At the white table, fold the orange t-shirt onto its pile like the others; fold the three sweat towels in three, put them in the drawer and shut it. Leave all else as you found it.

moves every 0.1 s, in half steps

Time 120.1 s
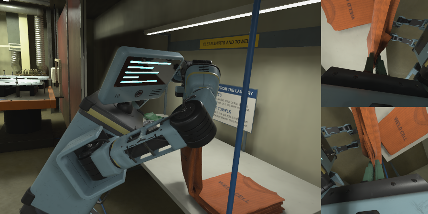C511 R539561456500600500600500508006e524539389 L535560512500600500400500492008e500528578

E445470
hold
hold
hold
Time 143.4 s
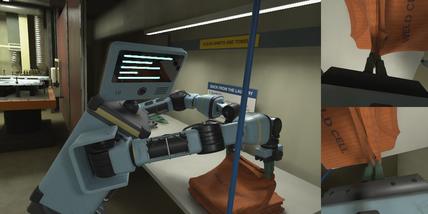C511 R618610456513599495587491548006e543560423 L593606506508600504403508475008e530552555

hold
hold
hold
L500500500
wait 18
R502508501 L502508501
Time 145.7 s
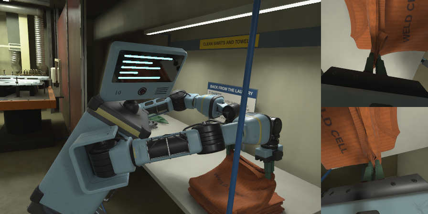C511 R618610456513599495587492548006e543560423 L593607506508600504403508475008e530552555

R503518502502500501500 L503518502
R505526504503500502500 L503526502
R505528504504500501500 L504530501
R503530502504498501500 L504532501
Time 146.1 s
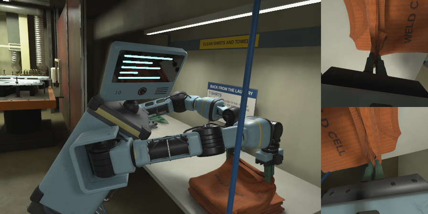C511 R619614456511599496587492548006e544563423 L593611506508600504403509475008e531554555

R503530502506498502500 L504532501
R502532501506500502500 L503534502
R500532500505500504500 L502534504
R500530500505500504500 L503532502
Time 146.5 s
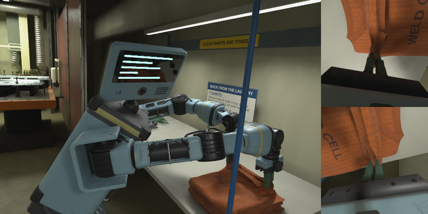C511 R619622456510600501587491548006e544567423 L594619507508600504403509475008e532558556

R499528502 L502530501
R500524500504500501500 L500528500
R498522499 L500522500
R500514500503500502500 L502512501
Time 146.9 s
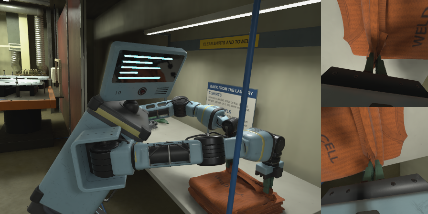C511 R619627457508600504588491547006e545570421 L595624507508600504403509475008e532561556

hold
L500500500
hold
hold
hold
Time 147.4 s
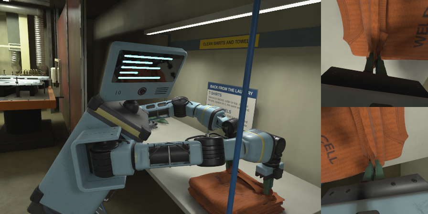C511 R619628457507600504588491547006e545571422 L595625507508600504403509475008e533561556

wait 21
B501500500
B508504500
B518509500
B525512500
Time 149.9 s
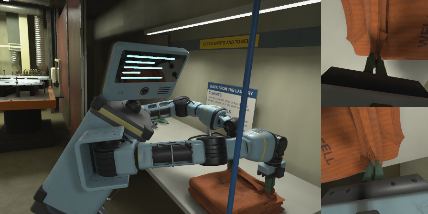C511 R623627459508600504588491547006e548570424 L599625509508600504403509475008e536561558

B522510500
hold
hold
hold
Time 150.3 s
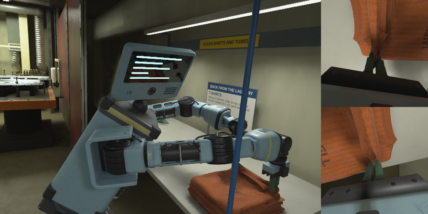C511 R627628461507600504588492547006e554571427 L603625512508600504403509475008e541561561

hold
hold
hold
hold
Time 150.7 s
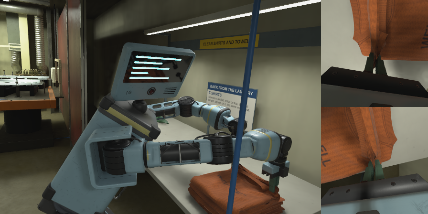C511 R628628462507600504588492547006e553571427 L603625512508600504403508475008e541561561

hold
hold
R500502497 L500502497 B501500501
R493500489500502500500 L496500492500502500500 B502499504
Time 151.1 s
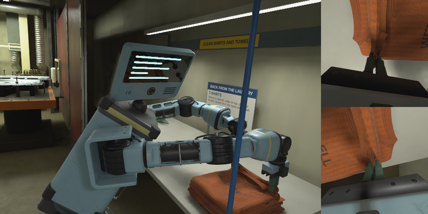C511 R627628461507600504588492547006e554570427 L603625512508600504403509475008e541561561

R488498480 L492500484500504500500 B505499508
R484500472500504500500 L491500475500504500500 B507499511
R482502468500506500500 L491500473500504500500 B508498513
R480502468500506500500 L489500473500506500500 B508498514
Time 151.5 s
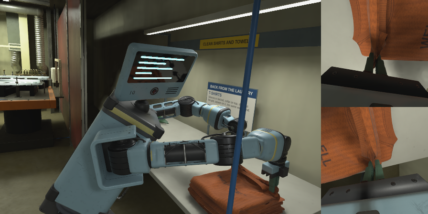C511 R627628461507600504588491547006e558568419 L603625511508600504403508475008e542561561

R478498467500504500500 L489498473500506500500 B508498514
R482500472500504500500 L490500478500504500500 B507498512
R489500482 L493502486500502500500 B506499509
R494500492 L497500492
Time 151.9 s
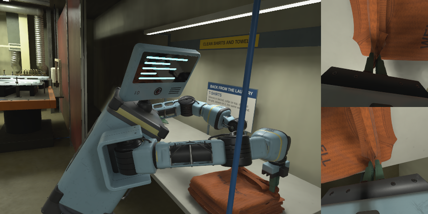C511 R628628462507600504588491547006e562565414 L603625512508600504403508475008e542560562

R497500497
hold
hold
hold
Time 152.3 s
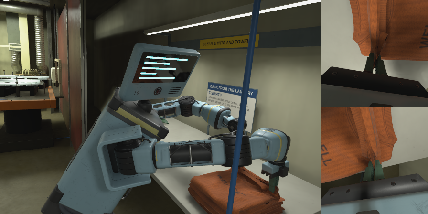C511 R627628461507600504588491547006e562565413 L603625511508600504403508475008e542560562

hold
hold
hold
R501502501497500503500 L501504501499500504500
R504506501495500509500 L503506503495500509500
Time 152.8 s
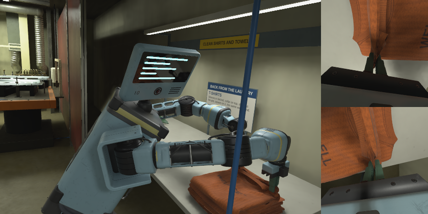C511 R627628461506600504588493547006e562565414 L603625512507600504403507475008e543561562

R506508502494500510500 L506510505494500510500
R504508504492498512500 L507510504494498510500
R504508504494498510500 L506508502495498512500
R503508503495500509500 L503506503496500510500
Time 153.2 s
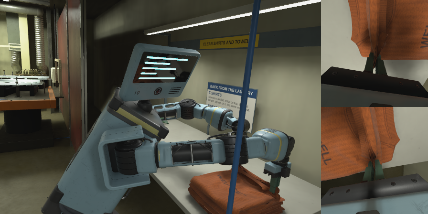C511 R628629462499600500588501548006e563569424 L604627512499600499403499475008e544565560

R501504501496500504500 L503504503498500506500
hold
hold
hold
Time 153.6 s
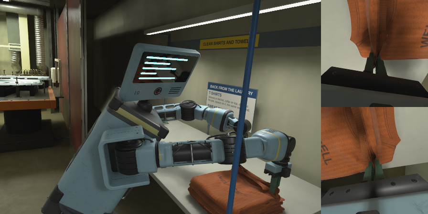C511 R628630462496600498588505548006e564570427 L605628513495600498403495475008e544566559

hold
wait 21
R500500497 L499500499
R495500490500502500500 L497500495500502500500 B502499503
R489500482500504500500 L495500488500504500500 B504497508
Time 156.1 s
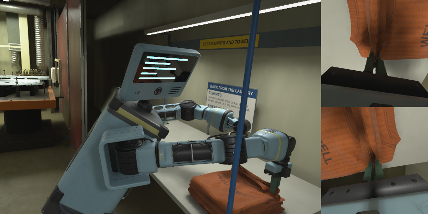C511 R628630462496600498588505547006e564569425 L604627513496600498403495475008e544566559

R483502477500504500500 L493500478500506500500 B506495513
R479502470499506501500 L489502474500506500500 B508494517
R476500464499506501500 L488500472500506500500 B509494519
R474502464500508500500 L488500472499508501500 B510493519
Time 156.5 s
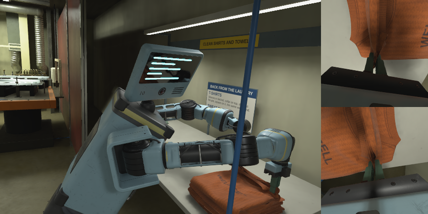C511 R628630462496600497588505548006e570567418 L604628513496600498403496475008e544566560

R474502466500508500500 L488500472500508503500 B510493518
R478500469500506500500 L487500473501506501500 B508494517
R484500474500504500500 L489500480500504500500 B506495514
R488500484 L492500488 B504497509
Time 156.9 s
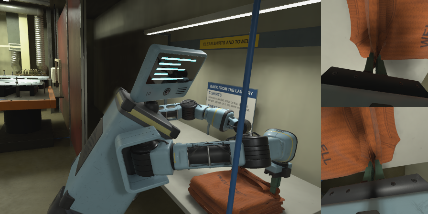C511 R629630462496600497588505548006e575564412 L604628513495600497403495475008e545565560

R493500493 L497500494500502500500 B503499504
hold
R500500500
hold
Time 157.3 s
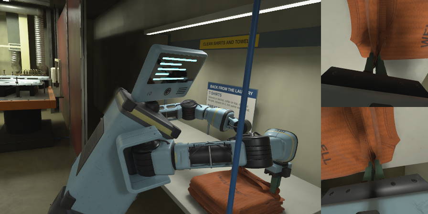C511 R629630462496600497588505548007e577564411 L605628513495600498403495475008e545565560

hold
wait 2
R500500500 L500500500
hold
R503504500498500504500 L501504501498496504500
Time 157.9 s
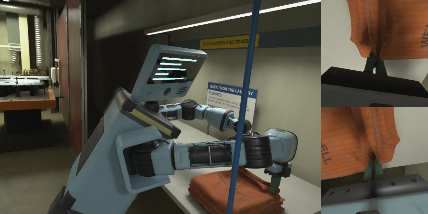C511 R629630462496600497588505548006e576564411 L605628513495600498403495475008e545565560

R504506502495500510500 L504508502495494510500
R506510503492500512500 L506512503494492514500
R506512503491500514500 L506512503494490514500
R506514503491500514500 L506512503494490514500
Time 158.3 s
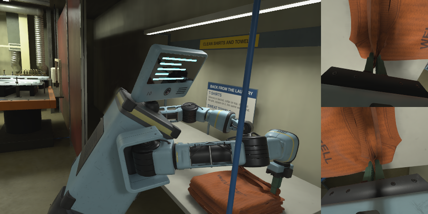C511 R630631463487599493587514547007e578567418 L606630513487599493406485470008e546569556

R506512503492500515500 L506514503494492514500
R504514502494500514500 L504514502495492513500
R504514502494500511500 L501512501497492511500
L500508500
